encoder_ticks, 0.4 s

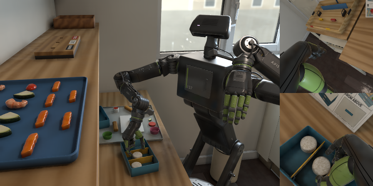R joints 71 34 -87 109 44 -68 94, 479 -29 53, -11 34 -93, 99 -8 -14, 35, tips 15 13 124, 15 81 125, 7 44 74, -10 40 66, -22 39 59. L joints 110 70 -63 122 83 -116 68, 377 335 374, -1 1 -100, -90 -43 0, 96, tips 15 12 123, 21 -106 124, 4 -106 125, -13 -107 122, -28 -104 102. Torso joints 454. Base. Camera 1046 678 740, -59 -71 -40, -77 64 0
2855,2437,1057,3292,2553,1280,3116,35,15,13,124,15,81,125,7,44,74,-10,40,66,-22,39,59,3298,2842,1331,3437,2989,731,2826,96,15,12,123,21,-106,124,4,-106,125,-13,-107,122,-28,-104,102,454,0,0,2048

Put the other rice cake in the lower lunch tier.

2828,2430,1048,3274,2521,1300,3120,35,15,12,124,15,81,125,7,44,74,-10,40,66,-21,39,58,3298,2843,1331,3437,2989,731,2826,96,15,12,123,21,-106,124,4,-106,125,-13,-107,122,-28,-104,102,454,0,0,2048
